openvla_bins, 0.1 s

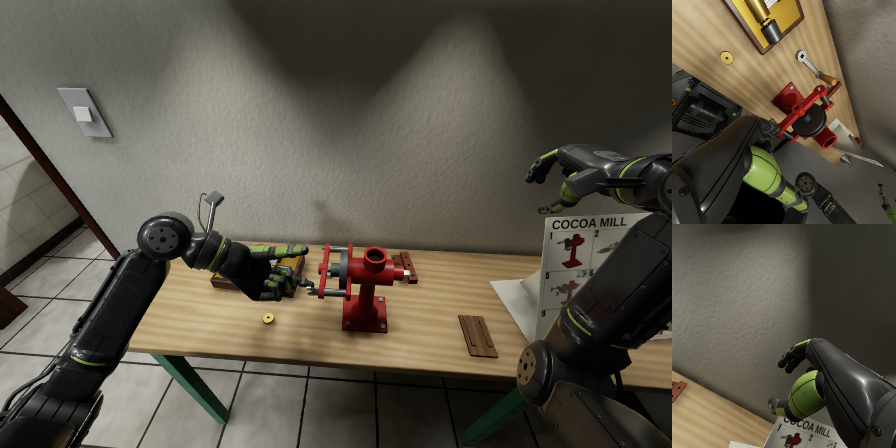R 365 -56 469, 3 38 93, 6 -92 38, 46, tips 15 16 124, 24 77 126, 6 77 125, -10 40 66, -21 39 60. L -55 82 473, 100 4 -6, -2 -65 -76, 73, tips 15 13 123, 17 -108 123, 6 -43 74, -10 -40 66, -22 -39 59. Base. Head 4 40. Camera 605, 0 -77 -64

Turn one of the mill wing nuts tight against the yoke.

128 128 128 128 128 128 121 128 128 128 128 128 128 128 128 128 128 128 128 128 128 128 128 134 127 128 128 128 190 128 128 128 128 128 128 128 128 128 128 128 128 128 128 128 128 128 128 128 128
